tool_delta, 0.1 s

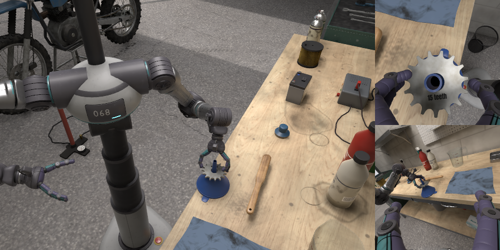R -306 619 482, 97 21 8, 1 29 -96, 83, tips 0 -50 96, 8 49 97, -8 49 97. L 84 778 650, -11 82 -56, -96 6 28, 68, tips 0 41 92, 8 -32 89, -8 -43 94. Camera 866, 0 67 74, 100 0 0

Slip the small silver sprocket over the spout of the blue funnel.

R500500500 L509499486500500500515t500508504i500486508m500495503
